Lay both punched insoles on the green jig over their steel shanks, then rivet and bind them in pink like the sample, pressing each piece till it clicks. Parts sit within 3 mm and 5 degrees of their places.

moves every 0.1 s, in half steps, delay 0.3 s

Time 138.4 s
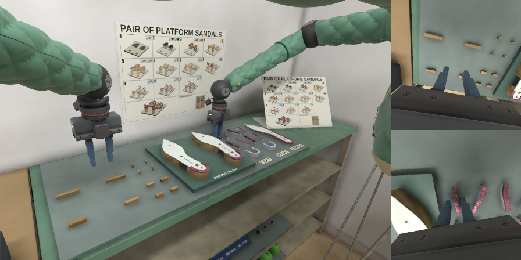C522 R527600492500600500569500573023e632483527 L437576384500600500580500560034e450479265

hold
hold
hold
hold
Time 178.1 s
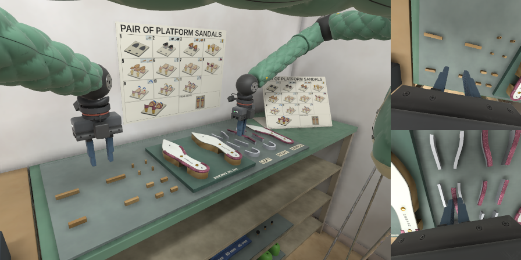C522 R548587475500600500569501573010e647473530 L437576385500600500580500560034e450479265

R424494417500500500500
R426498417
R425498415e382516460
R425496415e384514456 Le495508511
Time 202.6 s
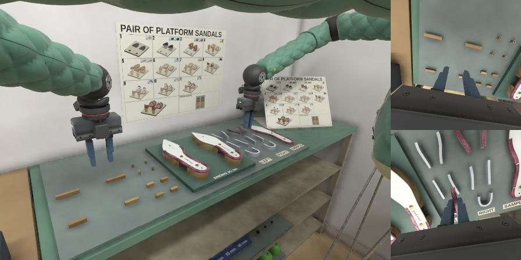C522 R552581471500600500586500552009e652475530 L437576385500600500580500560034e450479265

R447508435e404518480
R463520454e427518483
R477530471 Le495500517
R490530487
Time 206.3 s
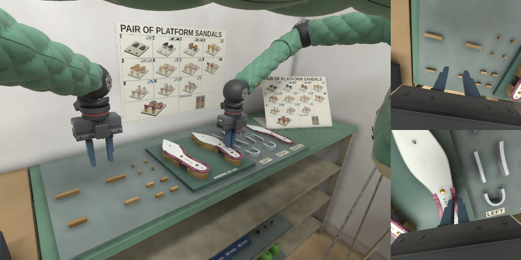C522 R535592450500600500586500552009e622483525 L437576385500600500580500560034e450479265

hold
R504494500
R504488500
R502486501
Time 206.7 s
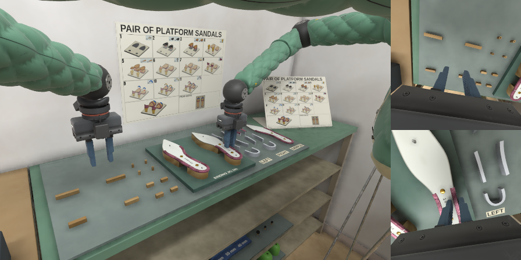C522 R535592450500600500586500552016e622483525 L437576385500600500580500560034e450479265

hold
hold
R503498499500500500484
hold
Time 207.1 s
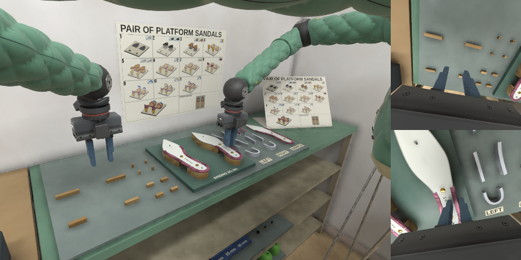C522 R535590450500600500586500552016e622482525 L437576385500600500580500560034e450479265

hold
hold
hold
R502500501
R502504501
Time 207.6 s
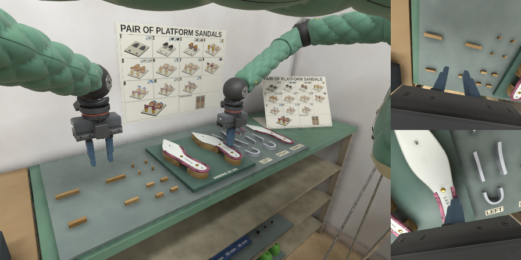C522 R535590450500600500586500552000e622482525 L437576385500600500580500560034e450479265

R504514502
R504520500
R504522500
R504528500
hold
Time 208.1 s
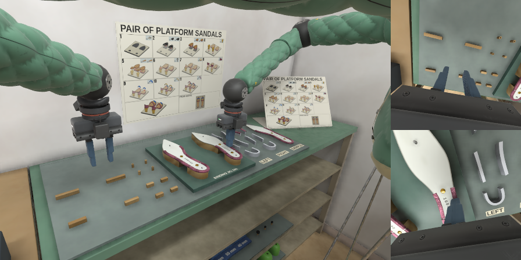C522 R535592450500600500586500552000e622483525 L437576385500600500580500560034e450479265

R504530500
hold
R504530500500500500500
hold
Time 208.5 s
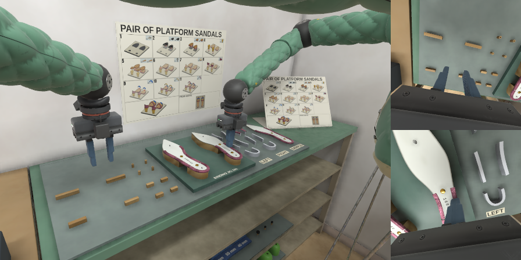C522 R535592450500600500586500552000e622484525 L437576384500600500580500560034e450479266

hold
R504520500
R504506500
R506484502
R506464507
R511460520
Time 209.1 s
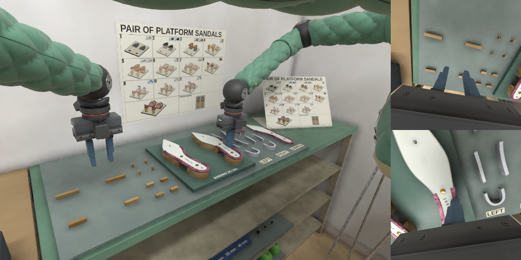C522 R535592450500600500586500552000e622484525 L437576385500600500580500560034e450479266

R520474536499500502523
R531490561500502500500e547490511
R536498584500504500500e563488515
R538500600e574490514
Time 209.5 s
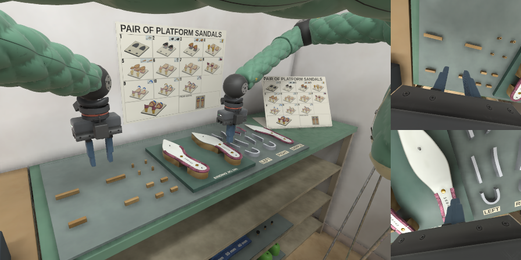C522 R536586454500600500586500552000e628480526 L437576385500600500580500560034e450479265

R541500606500502500500
R540494607500504500500
R545500605
R543498609502504501500e568496504
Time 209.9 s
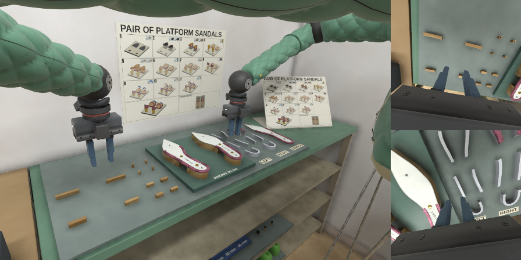C522 R543586472500600500587500550023e646477530 L437576385500600500580500560034e450479265

R542498606e559494499
R539498603500502500500e550496499
R538502596500504500500
R532510580
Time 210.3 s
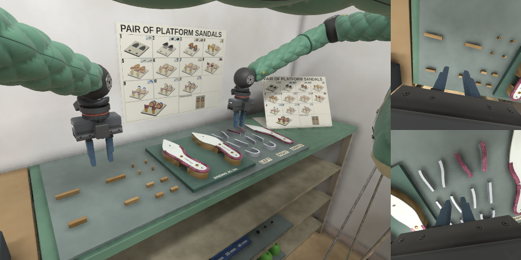C522 R552586496500600500588500548023e663476530 L437576385500600500580500560034e450479265

R525524560
R515532537
R508536516
R504528506
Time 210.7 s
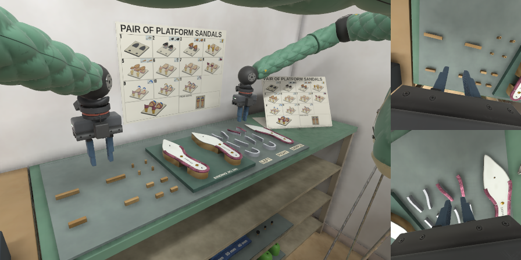C522 R559588515499600500589501546023e673477530 L437576385500600500580500560034e450479265

R503516499
hold
hold
hold
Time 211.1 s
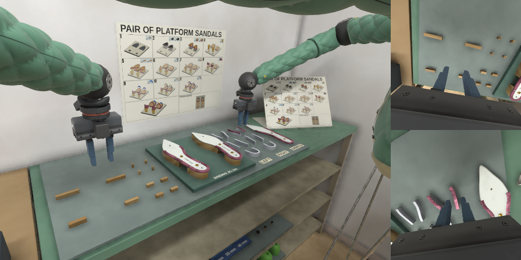C522 R561595519500600500589500546023e673480530 L437576385500600500580500560034e450479265

hold
hold
R499498497
hold
hold
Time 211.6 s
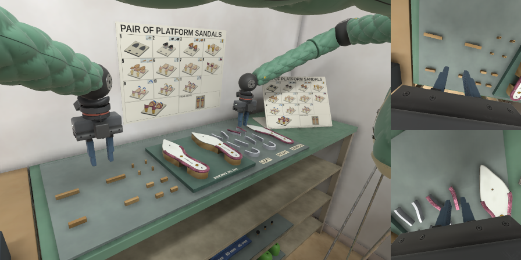C522 R561595519500600500589500546023e673480530 L437576385500600500580500560034e450479265

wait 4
R503498497500502500500
R503500497
R502506496
R501514498
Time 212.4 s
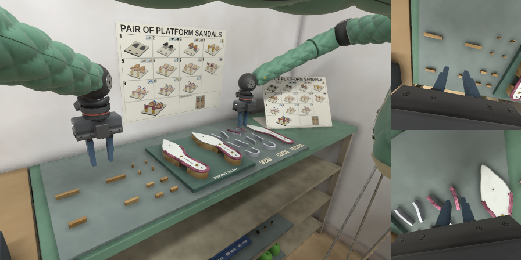C522 R561595518500600500589500546023e672480530 L437576385500600500580500560034e450479265

R503518499
R503518499e478508502
R503510499
R503502499
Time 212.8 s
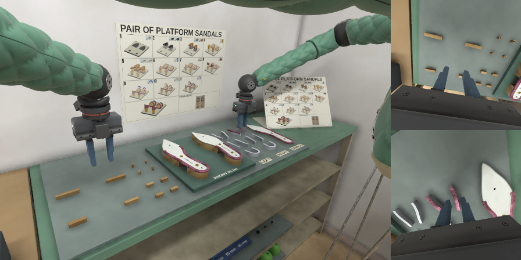C522 R561597518500600500589500545023e672481530 L437576385500600500580500560034e450479265

R503498499
R503498499500500500484
hold
hold
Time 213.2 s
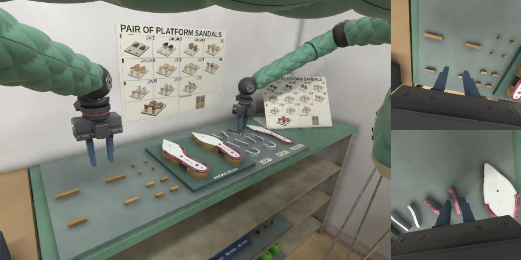C522 R561600518500600500589500545023e671481530 L437576385500600500580500560034e450479265

hold
hold
R503498499500500500496
hold
hold
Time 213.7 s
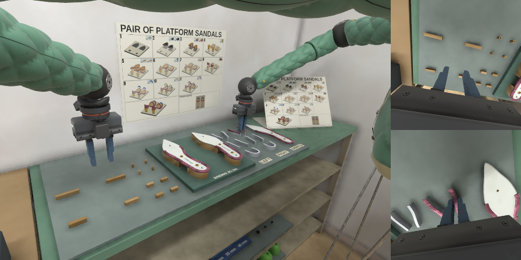C522 R561600518499600500589501546009e671481530 L437576385500600500580500560034e450479265

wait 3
R504500500
hold
hold
R503492499
R502478496
R494450489
R487428475
R472422452e469470502 Le495504517
R459432433
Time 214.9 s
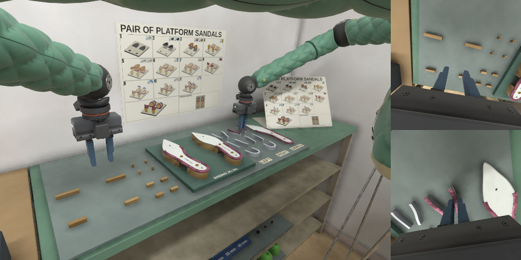C522 R560595517500600500589500545009e672480530 L437576385500600500580500560034e450479265

R447456419
R439480407
R439494403e393502497
R439496401
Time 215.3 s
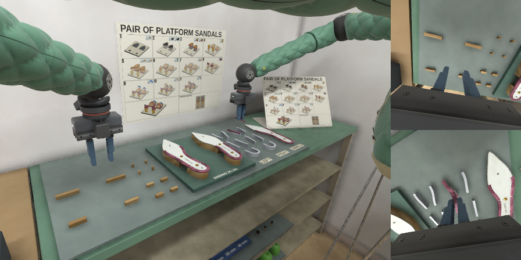C522 R552581504500600500589500545009e664474530 L437576385500600500580500560034e450479265

R439496403
R441498406
R449502414e403510483
R456508428
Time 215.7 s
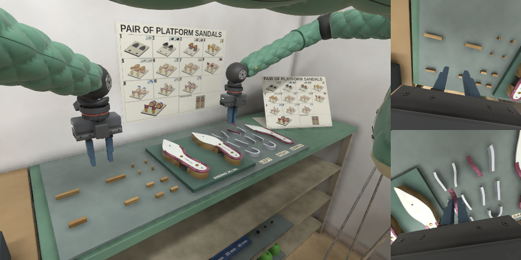C522 R537581483500600500589500545009e644474529 L437576385500600500580500560034e450479265

R469518448
R481530468
R493532486500498500500
R502524496
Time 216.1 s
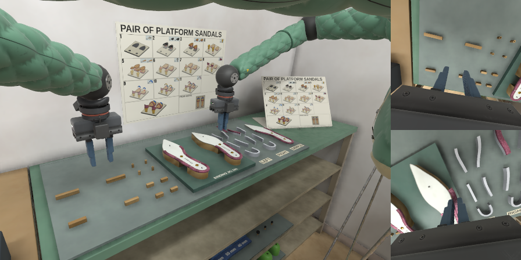C522 R527583468500600500589500545009e627476526 L437576385500600500580500560034e450479265

R503512499
hold
R503498499
hold
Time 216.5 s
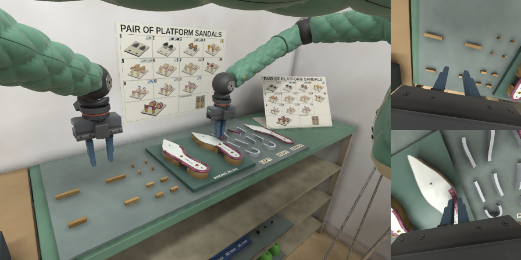C522 R526589466500600500589500546009e624480525 L437576385500600500580500560034e450479265

hold
hold
hold
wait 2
R504496502
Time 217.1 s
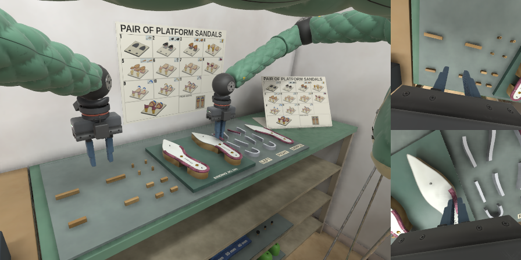C522 R526589466500600500589500546009e624480525 L437576385500600500580500560034e450479265

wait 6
R504500500
R506504500500502500500
R506508500
R504512500
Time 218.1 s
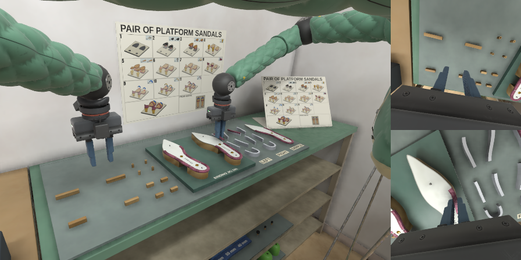C522 R526589466500600500589500546009e624480525 L437576385500600500580500560034e450479265

R503510499
R502504501
R500500500
hold
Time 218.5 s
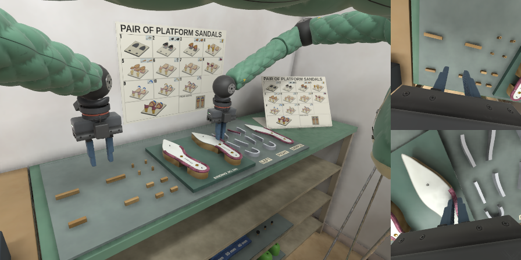C522 R527592466501600500589500545009e624481525 L437576385500600500580500560034e450479265

R503498499
hold
hold
R503498499500500500510
R503498499500500500507
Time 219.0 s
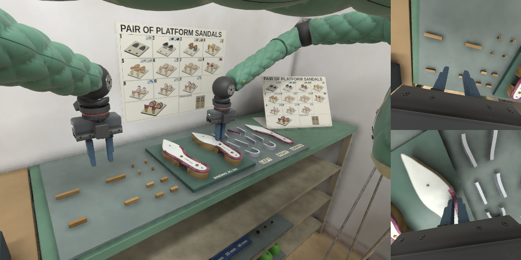C522 R526592466500600500589500545009e624482525 L437576385500600500580500560034e450479265

hold
hold
R502494501
R502488501
R504486502
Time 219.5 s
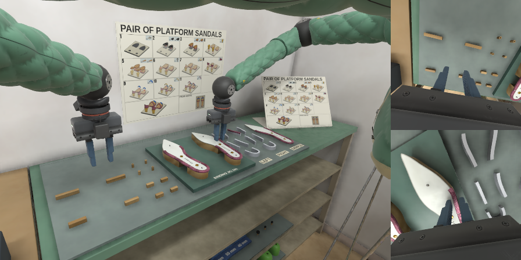C522 R526592466500600500589500545016e624482525 L437576385500600500580500560034e450479265

R504490500
hold
hold
R502498501499500502484
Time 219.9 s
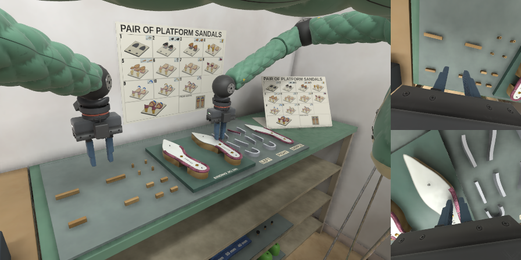C522 R526590466500600500589500545016e624481525 L437576385500600500580500560034e450479265

hold
R503498499500500500500
hold
hold
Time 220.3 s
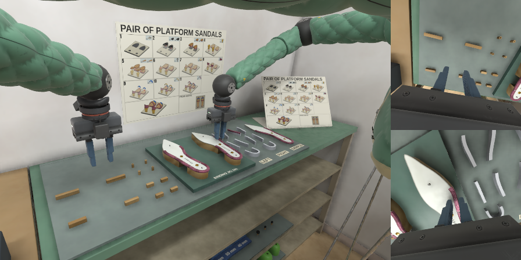C522 R526590466500600500589500545012e625481525 L437576385500600500580500560034e450479265

hold
R504498502
R504502502
R502510501
R503518499
R503520499
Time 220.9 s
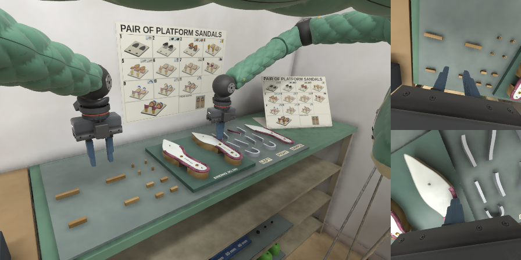C522 R526590466500600500589500545000e624481525 L437576385500600500580500560034e450479265

R503526499
R504530500
hold
hold
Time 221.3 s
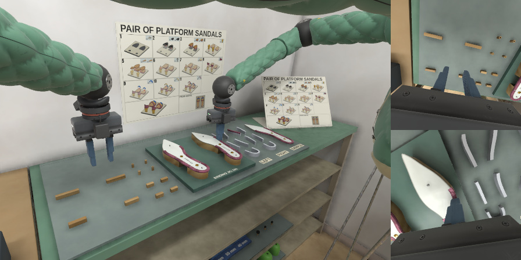C522 R526592466500600500589500545000e624482525 L437576384500600500580500560034e450479265

hold
hold
hold
R504520500e487512495
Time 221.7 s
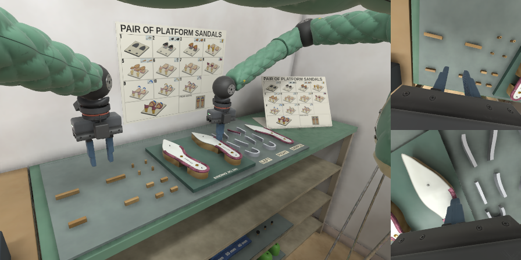C522 R526592466500600500589500545000e624483525 L437576384500600500580500560034e449479266

R504508500e488502497
R504486502
R506464507500498500500
R514460519501492503500
R527476535501486503523
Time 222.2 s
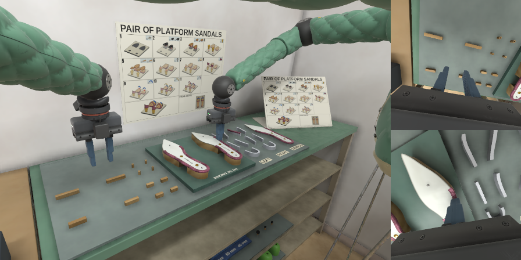C522 R526592466500600500589500545000e624481525 L437577385500600500580500560034e450480265

R538490559500478500500
R545496579500472500500e556490512
R549498592500468500500
R552498599500464500500
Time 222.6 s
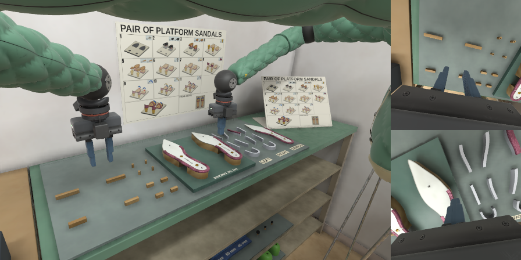C522 R529586472500600500585500552004e633478528 L437576385500600500580500560034e450480265

R554500600500464500500
R552500599500464500500e559496505
R545506584500468500500 Le496506516
R536516565502476501500
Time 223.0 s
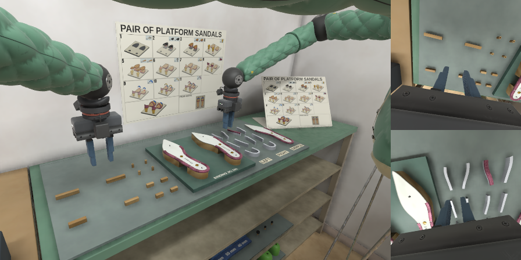C522 R540586492500600500570500572023e650475530 L437576385500600500580500560034e450479265

R525532543503484499500
R513536525501492498500
R505532509500496500500
R504520502
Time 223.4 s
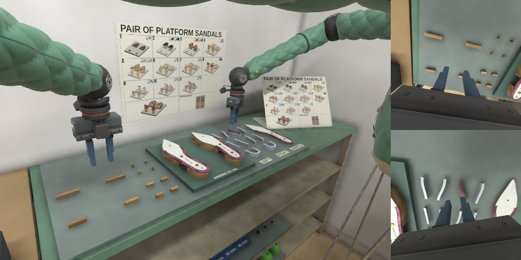C522 R549589509500600500553500585023e660476530 L437576384500600500580500560034e450479265

R503508499
hold
hold
R503498499
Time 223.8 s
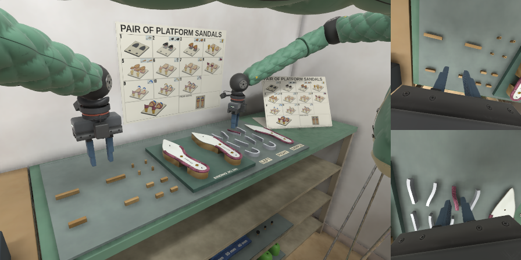C522 R550595511500600500550500586023e660479530 L437576385500600500580500560034e450479265

hold
hold
hold
hold
hold
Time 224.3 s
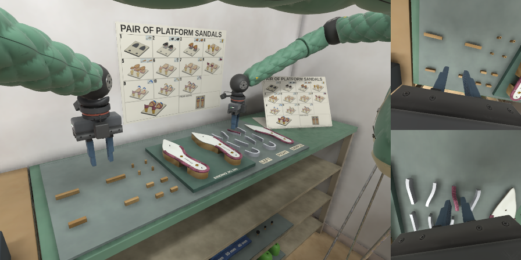C522 R550595511500600500551500586023e659479530 L437576385500600500580500560034e450479265

R501498498
hold
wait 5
R503498497500502500500
hold
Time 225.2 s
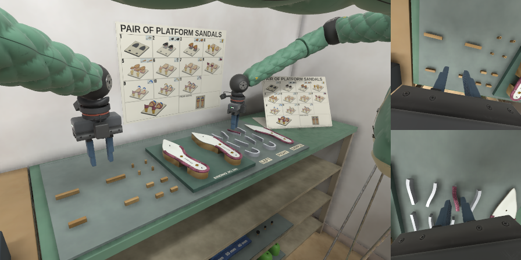C522 R549595510500600500551500586023e659479530 L437576385500600500580500560034e450479265

R503506497
R503514499
R503518499e478508500
R503516499
R503508499
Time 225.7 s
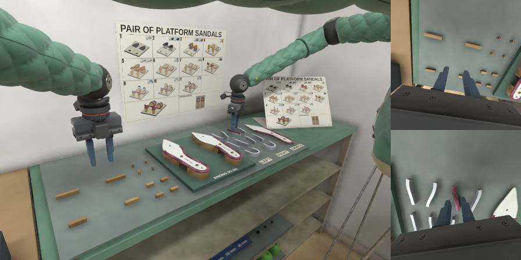C522 R550597510500600500551500586023e659480530 L437576385500600500580500560034e450479265

R501500498
hold
R503498499500500500484
hold
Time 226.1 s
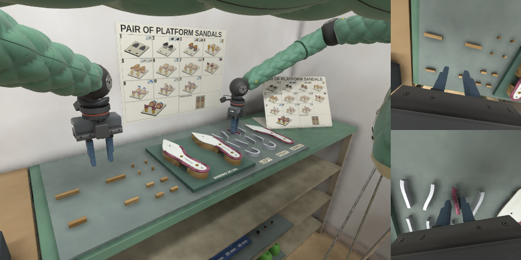C522 R550600510500600500551500586023e658480530 L437576385500600500580500560034e450480265

hold
hold
hold
hold
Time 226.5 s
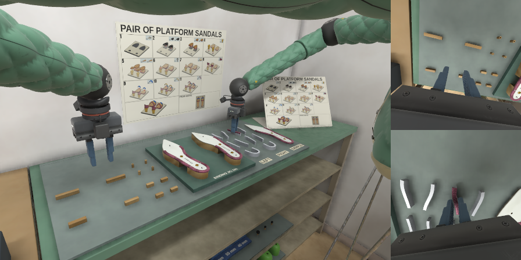C522 R550600510500600500551500586010e657480530 L437576385500600500580500560034e450480265

R503490499500500500496
R502478496
R495452487
R485428474
R473424454
R460432436e447474497
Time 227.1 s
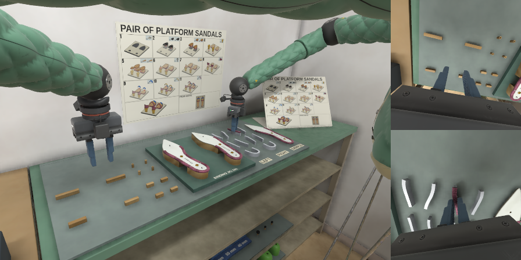C522 R549597509500600500551500586010e658478530 L437576385500600500580500560034e450480265

R448456418e418482494
R439478407e406498491
R437494402e397510487 Le495500513
R439498403e397512483
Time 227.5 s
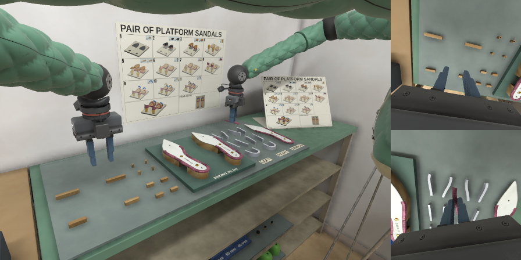C522 R542582499500600500551500586010e650472530 L437576385500600500580500560034e450479265

R439494403e394510478
R442500405e394512473 Le496504514
R445500412
R451502425
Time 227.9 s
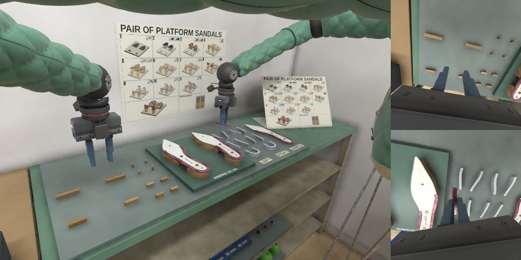C522 R528581478501600500551500586010e629472527 L437576385500600500580500560034e450479265

R467522443
R480528466
R490530483
R499526493
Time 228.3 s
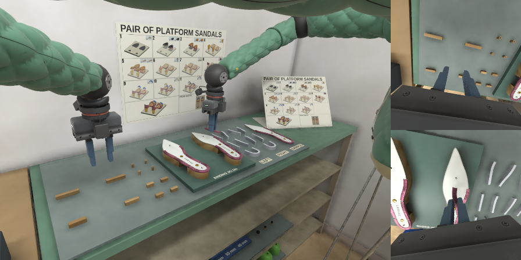C522 R516582460501600500551500586010e612475522 L437576384500600500580500560034e450479265

R503514499
R504504502
hold
hold
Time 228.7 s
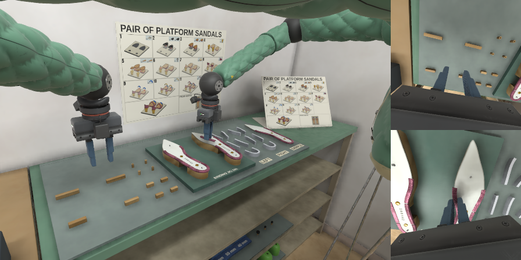C522 R513589457501600500551500586010e609479520 L437576385500600500580500560034e450479265

hold
hold
hold
hold
hold
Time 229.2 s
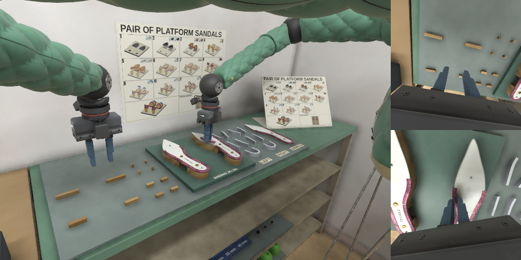C522 R513589457500600500551500586010e609479520 L437576385500600500580500560034e450479265

R503500499500498500500
R501502498
R501508498
R503512499
R504510500
R504506502
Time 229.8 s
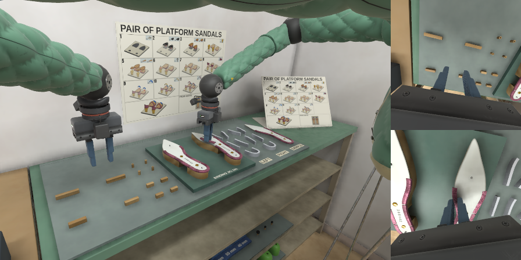C522 R513590457500600500551500586010e608480520 L437576385500600500580500560034e450479265

hold
hold
hold
hold
